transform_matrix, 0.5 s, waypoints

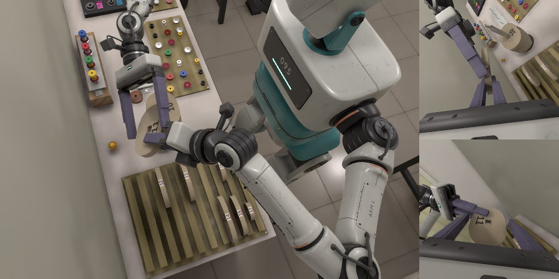R 509 5 359, 17 94 -29, 61 -33 -72, 116. L 507 40 364, 46 -56 -69, -62 35 -70, 15. Base. Camera 553 338 1057, -23 -33 -92, -92 39 8
right matrix: 0.772 0.612 0.175 0.509 0.050 -0.332 0.942 0.005 0.634 -0.718 -0.287 0.359; gripper: 0.116
left matrix: -0.635 -0.622 0.459 0.507 -0.750 0.352 -0.560 0.040 0.186 -0.699 -0.690 0.364; gripper: 0.015
base: 0.000 0.000 0.000

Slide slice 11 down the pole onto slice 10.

right matrix: 0.767 0.617 0.177 0.509 0.053 -0.335 0.941 0.004 0.640 -0.712 -0.290 0.359; gripper: 0.093
left matrix: -0.635 -0.622 0.459 0.507 -0.750 0.352 -0.560 0.040 0.187 -0.700 -0.689 0.364; gripper: 0.010
